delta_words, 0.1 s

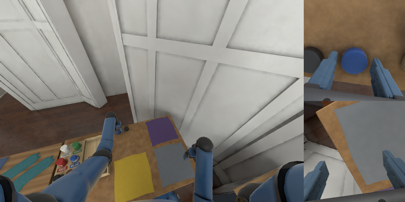R 275 755 215, 0 100 0, -100 0 -4, 94. L -311 850 461, 1 100 -1, -96 0 -28, 58. Base. Camera 875, 0 71 71, 100 0 0

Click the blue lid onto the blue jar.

R right 0 L down 10 tipaway 0 B500500500
